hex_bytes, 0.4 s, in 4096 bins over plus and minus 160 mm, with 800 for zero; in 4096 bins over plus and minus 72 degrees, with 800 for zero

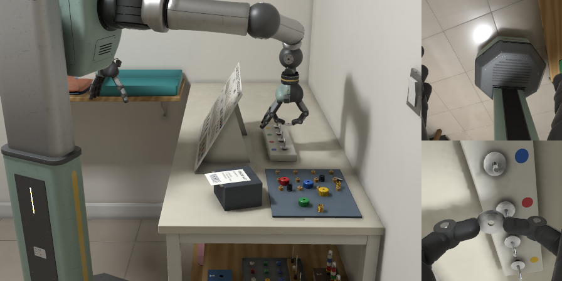R 259 616 1687, 0 100 0, -99 0 17, 21, tips 0 -21 129, 23 86 142, 0 18 130, -23 85 142. L -408 608 2006, 0 100 0, 90 0 -44, 126, tips 0 76 145, 23 -74 147, 0 -74 147, -23 -74 147. Base. Camera 721, 0 37 93, 100 1 0

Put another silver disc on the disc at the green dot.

4229288287F8804717F3080080080080080080080080080080081B7E98047FD802800800800000800800800800800800800800800800800800800800800
